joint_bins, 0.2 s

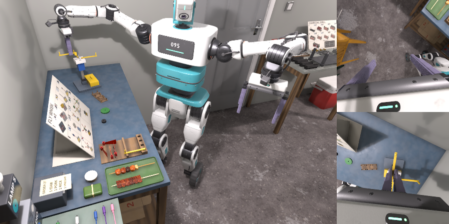R joints 63 112 -61 75 -81 96 -4, 202 -714 267, 0 1 -100, -49 -87 -1, 7. L joints 6 109 6 104 111 -97 16, 351 472 325, 0 0 -100, 0 -100 0, 128. Torso joints 393. Base. Camera 1170 453 871, -72 -33 -60, -45 89 5

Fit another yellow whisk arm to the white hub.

128 127 118 125 130 118 125 0 128 128 128 128 128 128 128 255 128 128 128 128
